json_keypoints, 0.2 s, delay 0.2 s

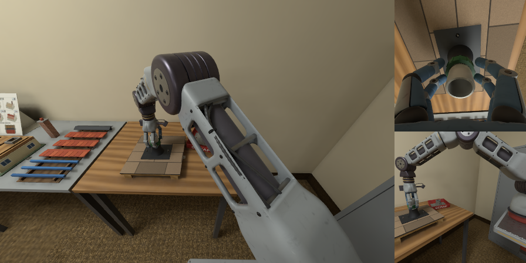R 842 432 928, 0 0 -100, -100 8 0, 56, tips 19 -36 147, 18 36 146, -18 36 147, -18 -36 147. Base. Camera 294 191 1406, 80 1 -60, 1 -100 0
{"arm": {"points": [841.3, 431.9, 1047.9, 879.6, 429.2, 928.0, 803.6, 435.2, 927.8], "thumb": [18.9, -36.3, 146.5], "index": [18.4, 35.9, 146.2], "middle": [-18.4, 36.0, 146.9], "ring": [-18.4, -36.3, 146.6]}, "base": [0.0, 0.0, 0.000]}

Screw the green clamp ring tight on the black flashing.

{"arm": {"points": [840.8, 432.5, 1048.1, 866.8, 441.7, 928.2, 815.9, 422.6, 928.0], "thumb": [18.9, -26.3, 146.5], "index": [18.4, 25.9, 146.2], "middle": [-18.4, 24.9, 146.5], "ring": [-18.4, -25.4, 146.6]}}
